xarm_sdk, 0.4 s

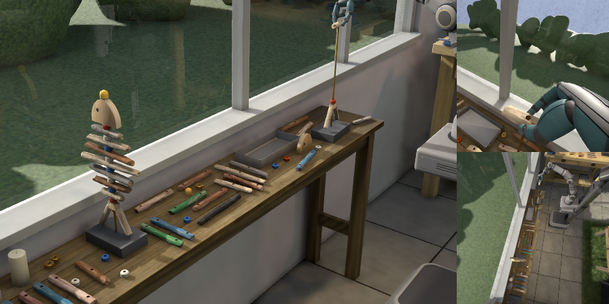R 575 3 435, -3 53 -85, 100 5 0, 9, tips 13 24 104, 13 54 106, 5 38 52. Base. Camera -447 2008 957, 55 -72 -42, -80 -60 0
arm.set_servo_cartesian([575.0, 3.1, 435.0, 180.0, -32.0, 92.8])
arm.set_gripper_position(97)
arm.move_thumb(12.6, 24.2, 104.0)
arm.move_index(12.6, 53.8, 105.6)
arm.move_middle(5.3, 38.1, 52.3)
base.move(0.0, 0.0, 0.0)

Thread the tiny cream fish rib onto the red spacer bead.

arm.set_servo_cartesian([574.7, 3.2, 357.2, 180.0, -32.0, 92.8])
arm.set_gripper_position(0)
arm.move_thumb(13.4, 35.2, 101.0)
arm.move_index(14.9, 41.0, 101.3)
arm.move_middle(5.3, 38.2, 52.2)
base.move(-0.1, -0.2, 0.0)
